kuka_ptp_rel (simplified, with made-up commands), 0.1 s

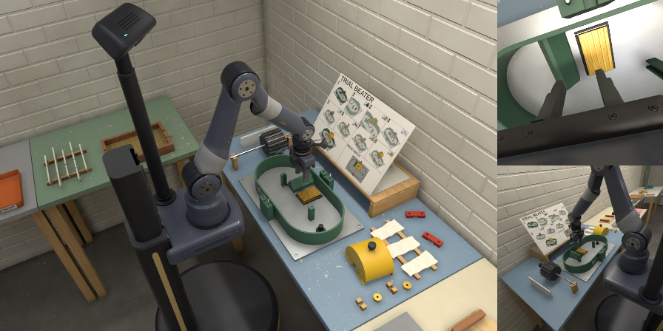R joints 1 33 102 0 45 -1, 451 -9 106, 0 -1 -100, 1 -100 1, 46. Torso joints 533. Base. Camera -162 -988 1212, 28 69 -67, 90 -43 -7

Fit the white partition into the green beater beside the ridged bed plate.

PTP_REL {A1 -4.31, A2 -1.03, A3 1.19, A4 -0.18, A5 -0.34, A6 3.99}
GRIP(35.6)
